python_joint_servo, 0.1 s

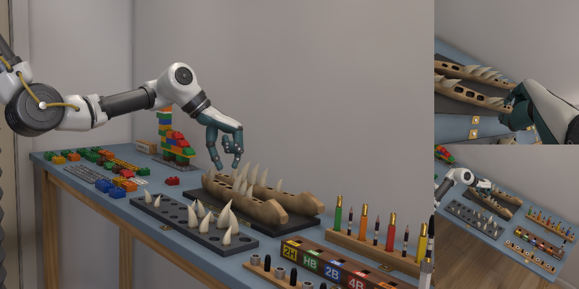R joints 19 19 81 -10 -68 25, 527 -456 928, -4 -23 -97, 87 -49 8, 10, tips 15 29 125, 15 64 126, 7 43 72, -10 40 62, -21 39 57. Torso joints 448. Base. Camera -250 -1221 1195, 68 70 -20, 72 -69 4
arm.servo_j([0.340, 0.338, 1.412, -0.182, -1.191, 0.444])
arm.gripper.move(0.010)
arm.move_thumb(0.015, 0.029, 0.125)
arm.move_index(0.015, 0.064, 0.126)
arm.move_middle(0.007, 0.043, 0.072)
arm.move_ring(-0.010, 0.040, 0.062)
arm.move_little(-0.021, 0.039, 0.057)
torso.move(0.448)
base.move(0.000, 0.000, 0.000)

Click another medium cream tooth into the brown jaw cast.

arm.servo_j([0.362, 0.279, 1.352, -0.380, -1.347, 0.751])
arm.move_thumb(0.015, 0.029, 0.124)
arm.move_index(0.015, 0.063, 0.125)
arm.move_middle(0.006, 0.043, 0.073)
arm.move_ring(-0.010, 0.040, 0.064)
arm.move_little(-0.021, 0.039, 0.059)
